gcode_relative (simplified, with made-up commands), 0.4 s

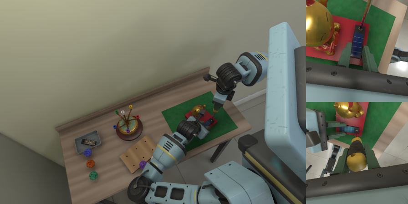R 426 35 976, -3 -1 -100, 61 -79 -1, 33. L 411 91 826, 19 -65 -73, -96 -26 -2, 25. Base. Camera 86 445 1769, 51 -15 -84, -38 -92 -7

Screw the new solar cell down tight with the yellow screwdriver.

T1 G91 G1 X0.1 Y0.2 Z-4.1 A-0.1 B0.0 C-1.7 S15.0
T2 G91 G1 X0.0 Y0.0 Z0.0 A0.0 B0.0 C0.0 S19.3
